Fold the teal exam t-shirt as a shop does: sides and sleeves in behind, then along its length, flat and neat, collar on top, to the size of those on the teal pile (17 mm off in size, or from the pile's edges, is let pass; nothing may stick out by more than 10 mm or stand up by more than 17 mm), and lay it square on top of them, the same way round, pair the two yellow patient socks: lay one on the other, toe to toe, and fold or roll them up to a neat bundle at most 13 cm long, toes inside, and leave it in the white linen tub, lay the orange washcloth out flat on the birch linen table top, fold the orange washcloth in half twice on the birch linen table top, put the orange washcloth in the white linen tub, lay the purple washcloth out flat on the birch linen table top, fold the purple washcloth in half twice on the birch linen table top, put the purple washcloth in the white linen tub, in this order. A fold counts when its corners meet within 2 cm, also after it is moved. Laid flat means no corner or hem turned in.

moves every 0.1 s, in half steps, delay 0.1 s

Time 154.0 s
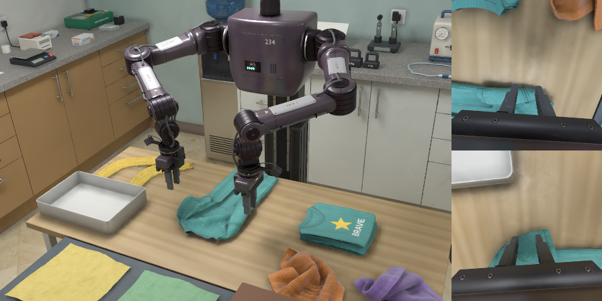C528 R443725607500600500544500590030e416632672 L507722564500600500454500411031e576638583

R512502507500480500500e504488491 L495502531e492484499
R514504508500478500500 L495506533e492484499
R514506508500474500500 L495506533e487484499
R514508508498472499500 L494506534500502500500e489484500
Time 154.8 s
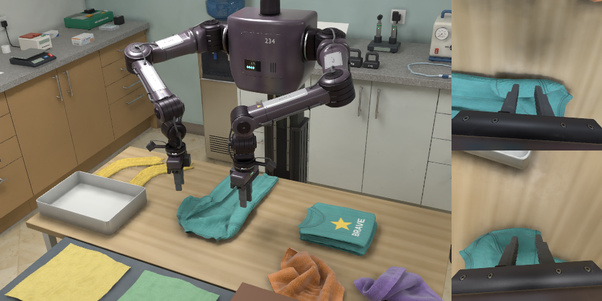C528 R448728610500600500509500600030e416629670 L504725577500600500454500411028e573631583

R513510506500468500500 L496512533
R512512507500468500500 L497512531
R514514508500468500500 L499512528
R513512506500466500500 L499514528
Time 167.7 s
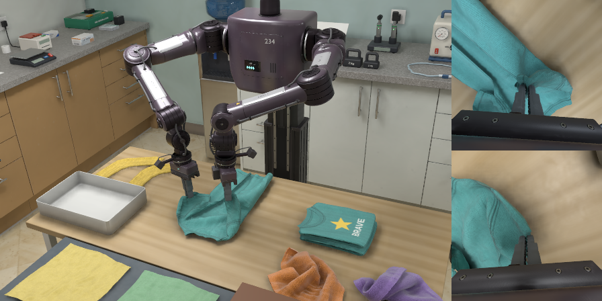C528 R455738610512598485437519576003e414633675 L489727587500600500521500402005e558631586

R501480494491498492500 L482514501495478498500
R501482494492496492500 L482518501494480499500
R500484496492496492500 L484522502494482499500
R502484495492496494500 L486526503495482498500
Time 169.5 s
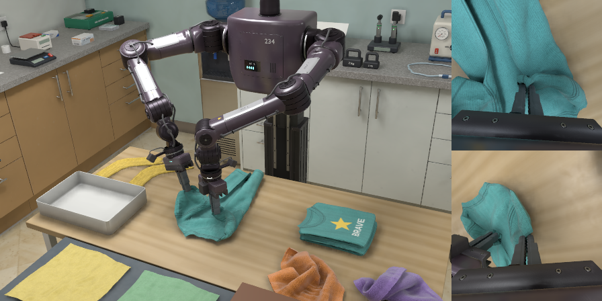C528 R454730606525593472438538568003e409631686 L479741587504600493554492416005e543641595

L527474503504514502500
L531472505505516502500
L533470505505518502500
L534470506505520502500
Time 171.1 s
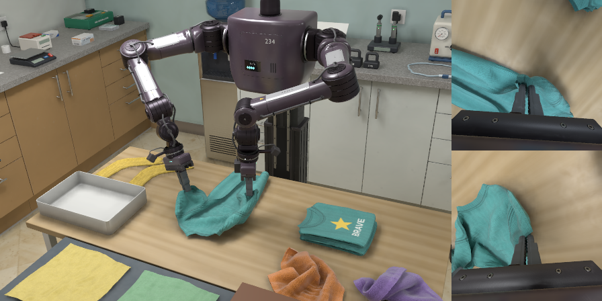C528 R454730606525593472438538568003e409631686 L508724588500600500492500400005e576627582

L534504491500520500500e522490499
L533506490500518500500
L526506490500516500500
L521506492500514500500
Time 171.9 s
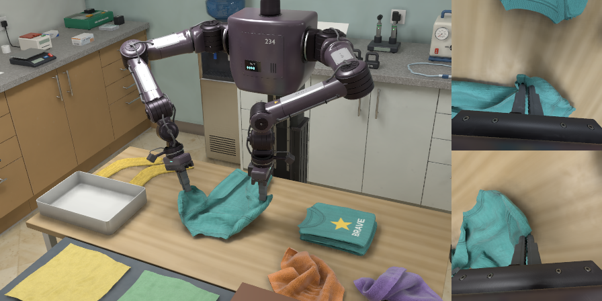C528 R454730606525593472437538568003e409631686 L518726584500600500470500405005e585625582

hold
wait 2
R494498499502496501500 L501498498500506500500
R486498498503492503500 L501498494500514500500
R480500496502490505500 L500500489500518500500
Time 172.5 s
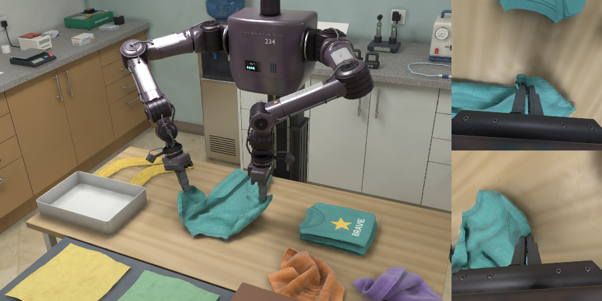C528 R453729605525593474436537567003e410631686 L518726584500600500467500406005e585625582

R478500495502490505500 L501500487500518500500
R476500496504488506500 L501500487500520500500
R474500495504486506500 L502500486500522500500
R473500497506486507500 L503500484500524500500
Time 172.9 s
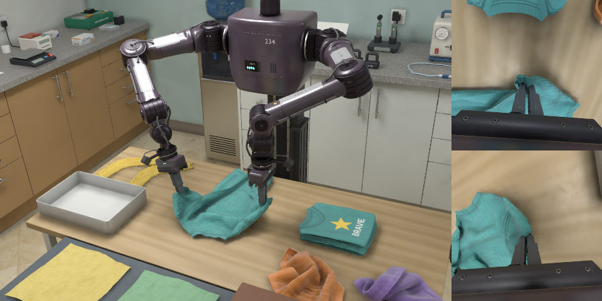C528 R448730604524595478429532562003e410630683 L518726581500600500453500411005e584625582

R471500496506486507500 L504500482500526500500
R471502496506484507500 L505500483498526499500
R472502499506484507500 L504502480497526501500
R474502500505484509500e513486471 L504502480499528502500
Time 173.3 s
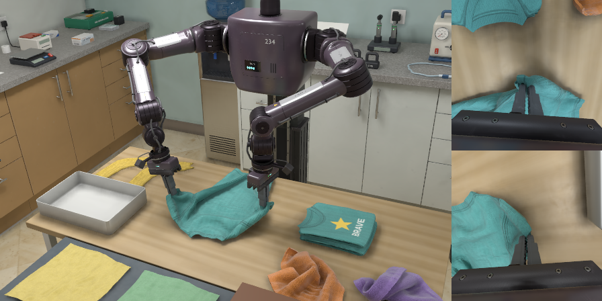C528 R442730603521596484422527556003e412628679 L518727577501600500439500421005e584624582

R473504501505482509500 L506502481500528500500
R476504500505484509500 L507504479500530500500
R475506502504486511500 L506508481500532500500e487494501
R477510503504488511500 L507512479500532500500e487494499
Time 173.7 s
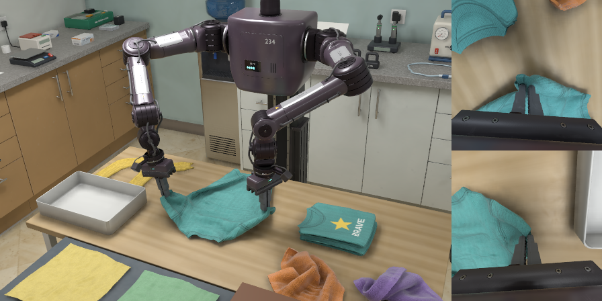C528 R435732603516598491413519546003e414626674 L519728571500600500421500438005e583623582

R479512504504488511500 L507514479500532500500
R479516504504488511500 L508518482500530500500
R481516505504488511500 L508522482498530499500
R482516505504488511500 L508522482498528499500
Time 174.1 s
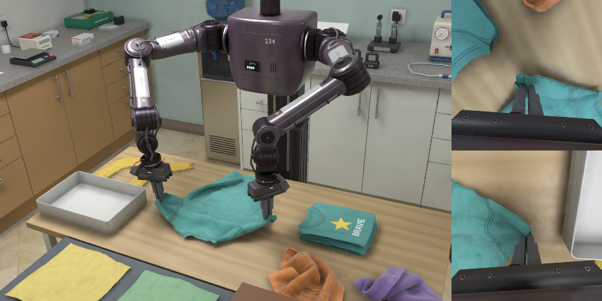C528 R430735603509599495408510538003e416626670 L520732567500600500409500459005e582622582

R485516504502488510500 L510520482500526500500
R485516504503490508500 L509520484500524500500
R487516505503492508500 L508520486499522502500
R489512506501494507500 L507518488500520500500
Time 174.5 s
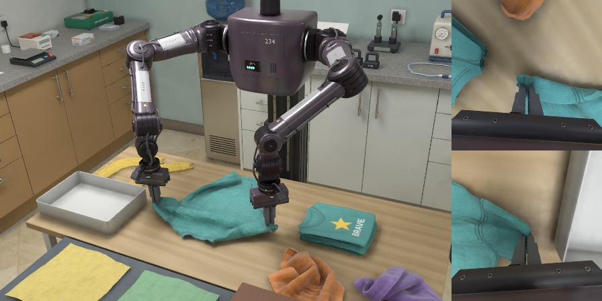C528 R426739604503600499405503530003e418626667 L522737562500600500403500477005e580624582

R493510506502494505500 L507514490500516500500
R496506505 L505508493
L504502500498502499500
hold
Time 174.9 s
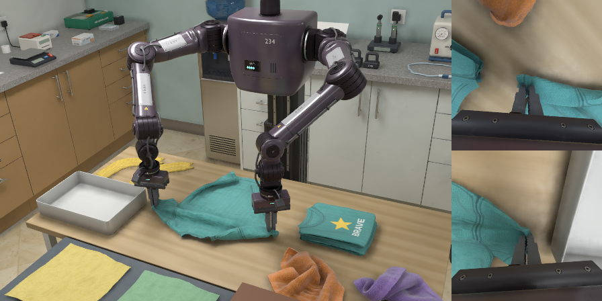C528 R425741604500600500404500527002e419627665 L523740560500600500401500487005e579625582

hold
hold
L502498501
hold
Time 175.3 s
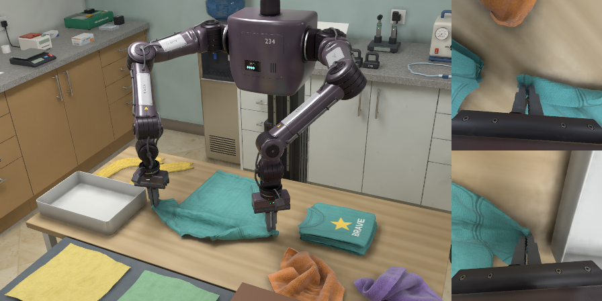C528 R425741604500600500404500527002e419627665 L523740560500600499401500487005e579625582

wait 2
R501498503499500502523 L504500502500500500526
L504502502
hold
L502500501500502500500
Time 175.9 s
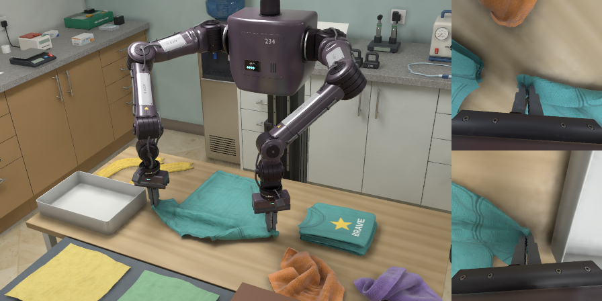C528 R425741604500600500404500527002e419627665 L523740560500600500401500487010e579625582

R501498503
L501500503
R501496503 L504500502
L507498499502502501500
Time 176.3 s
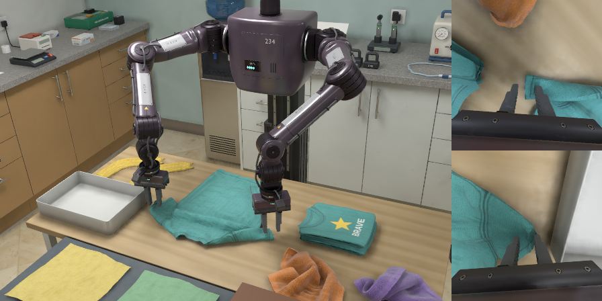C528 R425741604500600500404500527025e419627665 L523741560500600500401500487031e579625582

R500492504 L511494494
R500488504 L513492490500504500500
R501484503 L509490493498506499500e503506499
R503480503 L504486495496506500500e508504501
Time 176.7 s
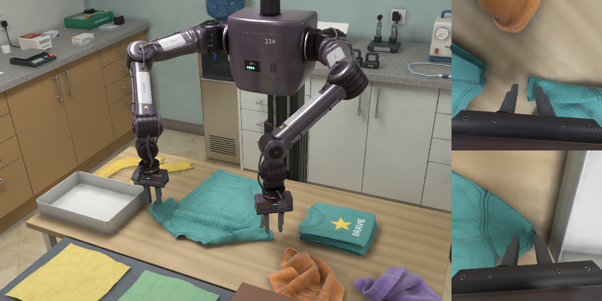C528 R424740605500600500404500527025e419627666 L525740559500600500401500489031e580625582

R511468509500502500500 L499474497494510499500
R520458515500504500500 L491460496494512499500
R529454519500504500500 L484454497491514500500
R536458522 L479458497491514500500
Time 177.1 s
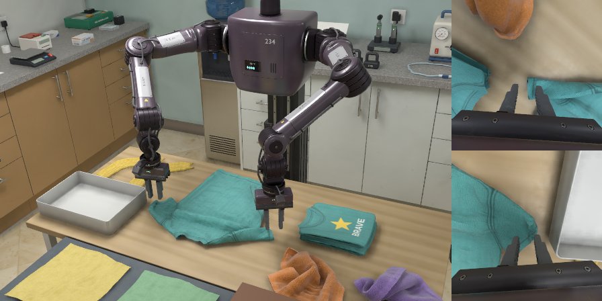C528 R427733606500600500404500528025e417623669 L524735557500600497400500496031e582622582

R540472524500504500500 L477472497494514499500
R539488526 L475488498494514499500
R542498525500504500500 L471496501493512501500
R544500528500506500500 L469496502493512501500
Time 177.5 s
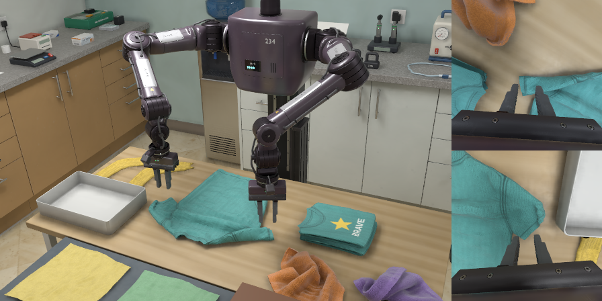C528 R435727611499600499405500531025e415620672 L519728556499600491400500507031e579619582

R549500532501506498500 L467496505495512502500
R553498534500504500500 L464496508495512502500
R555498535500504500500e502500495 L458496510495512502500
R556500536500506500500e503498493 L456498511495512502500
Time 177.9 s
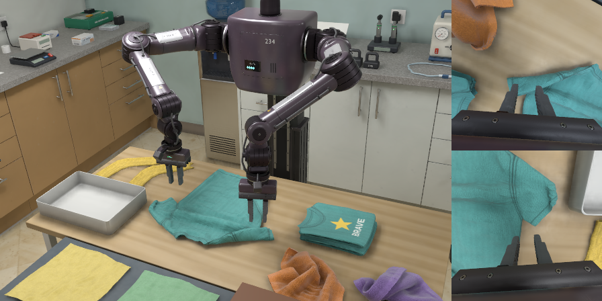C528 R445727617500600499406500534025e414621674 L511728557497599487401499517031e574619582

R560502537 L453498512495512502500
R563502541502504501500 L451498513496512500500
R565500541500506500500 L448496514493512501500
R567502542 L447498516493510501500
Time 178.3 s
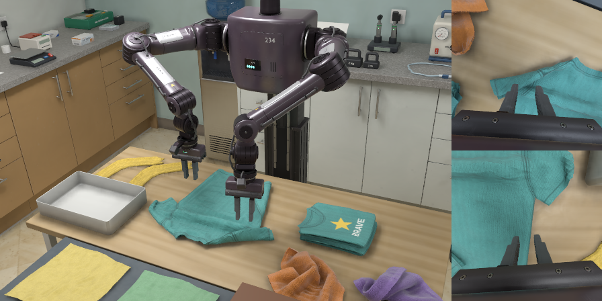C528 R458728625499600500407499538025e415621672 L500728559495598483403499526031e566619583

R569502543501504498500 L444498517495510502500
R570502544501504498500 L443498516495512502500
R572502545500504500500e524514465 L442498518495512502500
R569502543500504500500e526512461 L446498520496510500500e446504520
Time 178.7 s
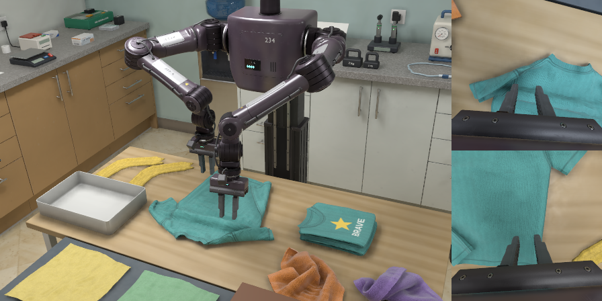C528 R473728634500600500409500541025e417625668 L488728563492598479406500534031e556621586

R543500527 L467496512497506501500e465500515
hold
hold
L504500502
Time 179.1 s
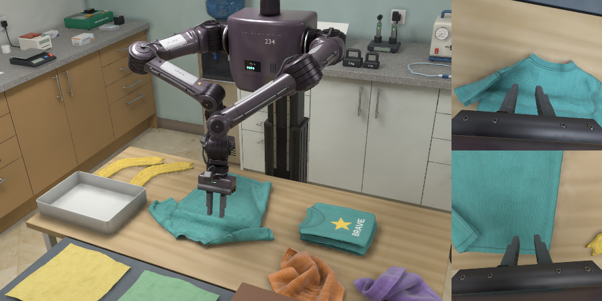C528 R482729640500600499410500543025e421626663 L480727565491597478408500539031e550621589

hold
hold
R512500503500502500540 L493500501500500500540
R525502502500502500540 L481504498500502500540
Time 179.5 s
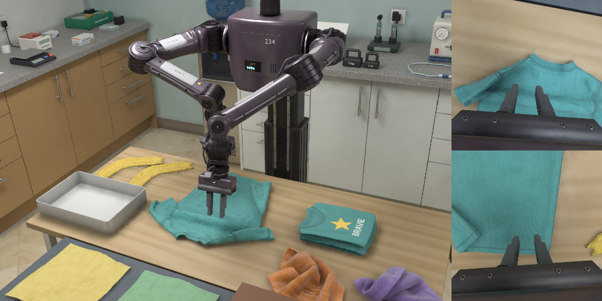C528 R482729640500600500410500543025e421626663 L480728565491597478408500539031e550621589

R531504503502502501540 L476508496500502500540
R534508502502504501540 L474510495500502500540
R536510503500504500540 L473512497500502500540
R537512505499504502540 L473514497498502499540
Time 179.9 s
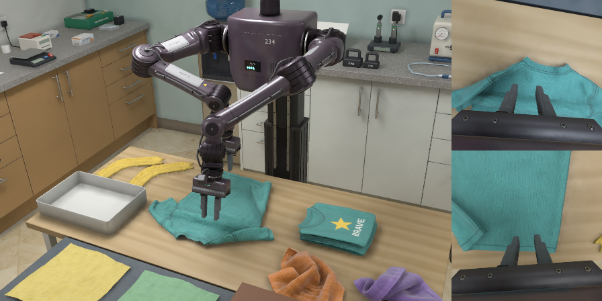C528 R488730640500600500411500545025e425629658 L474729564491597478408500540039e544624591

R535516504499504502540 L473516497497504501540
R533518504500504500540 L477518499499504502532
R529518504500504500540 L480520496500502500500
R524520504500506500540 L484520497500502500500
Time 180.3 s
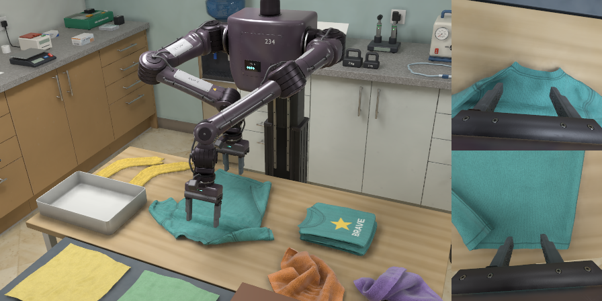C528 R495734641499600500412499547056e431633653 L468733563490597478409500542092e538628596

R519522506500504500540 L486522498
R516522507500504500530 L490524498e481540524
R515524505 L494522499e484542521
R512526503500502500500 L498522499e486536522
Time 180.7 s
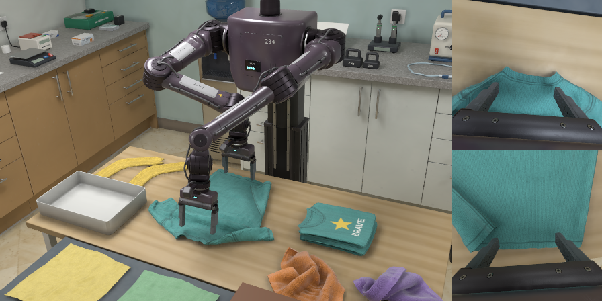C528 R500739642499600501414499551108e435638650 L464739562490597478410500543100e533635600

R509522504500504500500 L497520501e485530524
R507518505 L499516502e489526521
R504510502
hold
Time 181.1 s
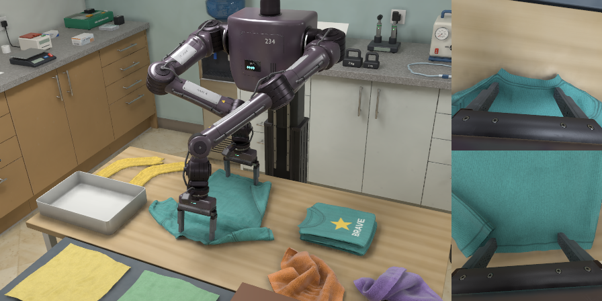C528 R501744642499600501415499552110e437641649 L463744562490597478410500543100e531641604

hold
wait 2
L505498502
hold
L505498502
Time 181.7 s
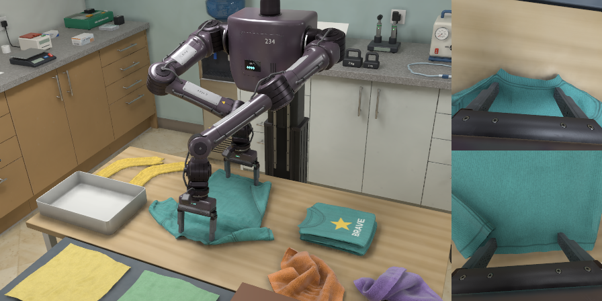C528 R502744642499600501415499552110e437642649 L463744562490597478410500543100e531641604

hold
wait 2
R501500503
R501502503 L505500502
R502504501 L504502502
